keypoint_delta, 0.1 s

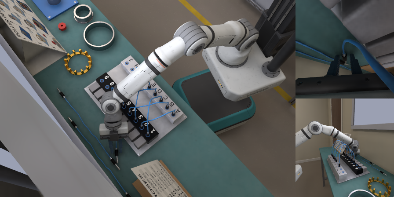R -105 1175 264, 6 79 -61, 100 1 10, 25. Base. Camera 1195, 2 92 39, 100 -2 0

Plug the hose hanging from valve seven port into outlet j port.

R501505496500501499500501499 B500500500
